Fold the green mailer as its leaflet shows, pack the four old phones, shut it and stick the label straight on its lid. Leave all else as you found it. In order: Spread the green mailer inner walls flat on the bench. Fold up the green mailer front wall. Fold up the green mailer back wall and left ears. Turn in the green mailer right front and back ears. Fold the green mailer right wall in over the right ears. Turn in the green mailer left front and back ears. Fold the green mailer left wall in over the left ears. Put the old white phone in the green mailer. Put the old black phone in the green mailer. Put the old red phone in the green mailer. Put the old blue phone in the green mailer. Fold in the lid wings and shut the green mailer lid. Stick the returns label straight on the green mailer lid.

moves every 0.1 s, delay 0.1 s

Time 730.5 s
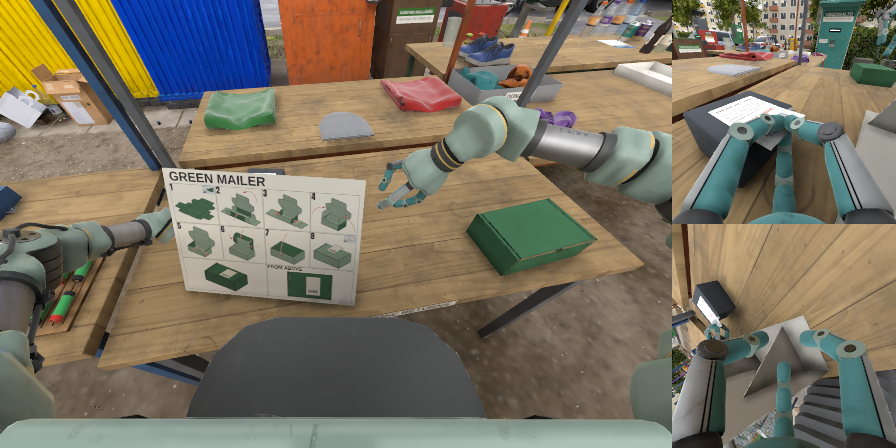C550 R531600354450584520530538413042t500471646i525515647m475514647e617549300 L440624381585504553546446430000t500508646i506497646m493496647e382577295 E500550

hold
hold
L500499499
hold
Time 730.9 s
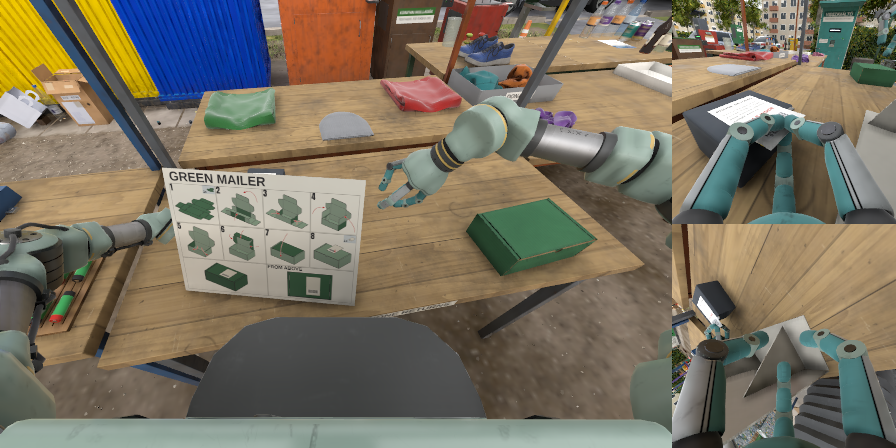C550 R531600354450584520530538413042t500471646i525515647m475514647e617549300 L440624381585504553546446430000t500508646i506497646m493496647e382578295 E500550

hold
L500494499
L500489499
L500481499
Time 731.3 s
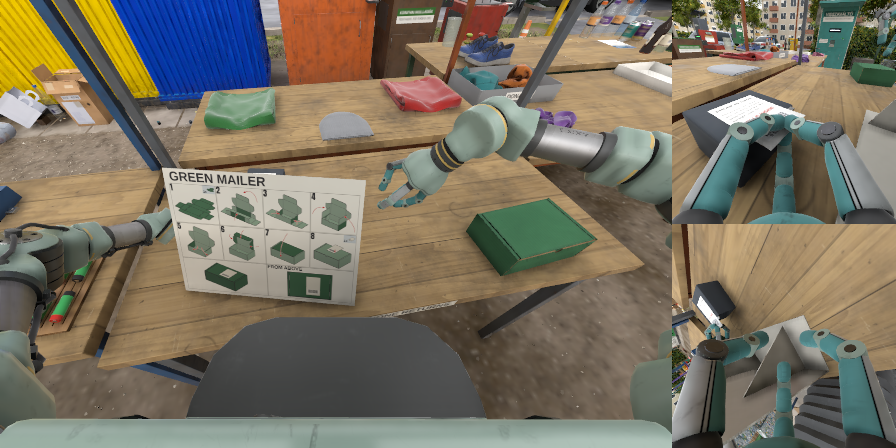C550 R531600354450584520530538413042t500471646i525515647m475514647e617549300 L440624381585504553546446430000t500508646i506497646m493496647e382578295 E500550

L500477498
L500473498
L501471498
L501469498e494479500
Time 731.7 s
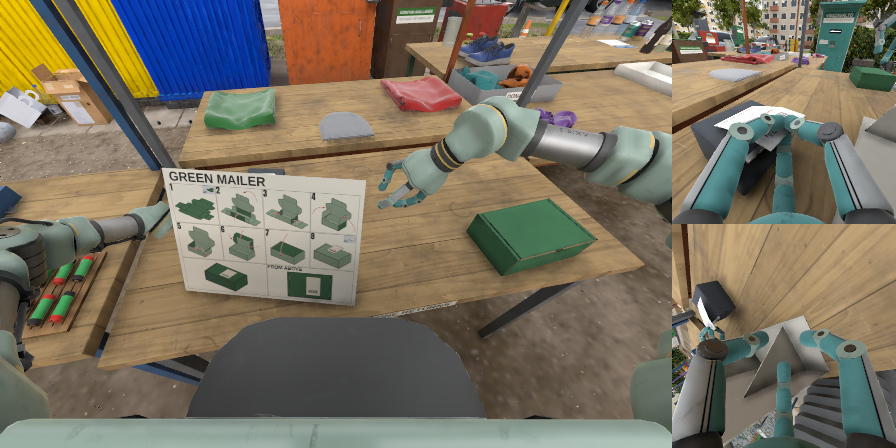C550 R531600354450584520530538413042t500471646i525515647m475514647e617549299 L440617381585504553546446430000t500508646i506497646m493496647e379573293 E500550

L501470498
L501478499
hold
hold
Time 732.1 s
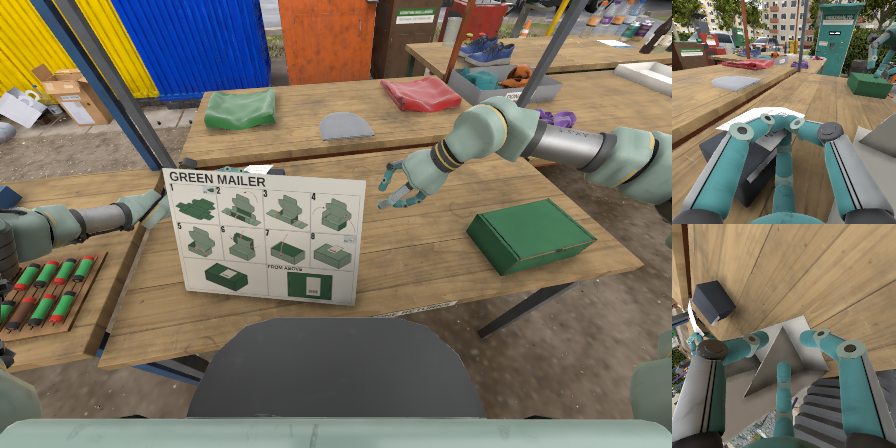C550 R531600354450584520530538413042t500471646i525515647m475514647e617549300 L440607381585504553546446430000t500508646i506497646m493496647e376566292 E500550

hold
L497484505
L493470512
L489458517500501499500
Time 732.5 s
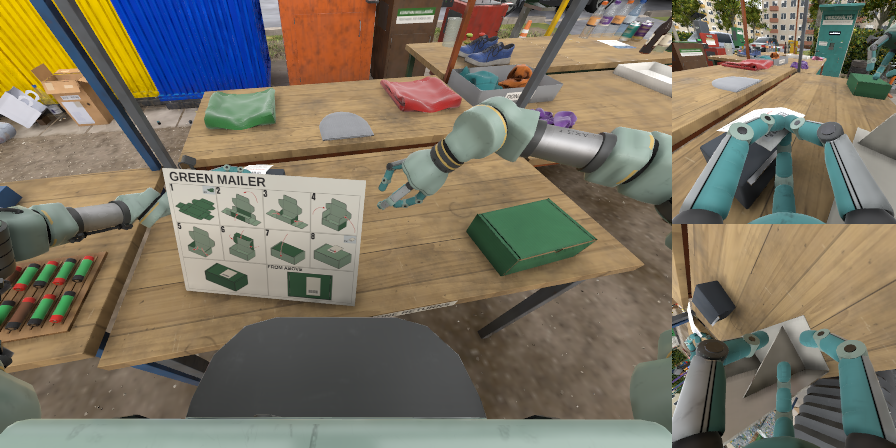C550 R531600354450584520530538413042t500471646i525515647m475514647e617549300 L440606382585504553546446430000t500508646i506497646m493496647e376565292 E500550

L489456517
L491454515
L493451513
L496447508
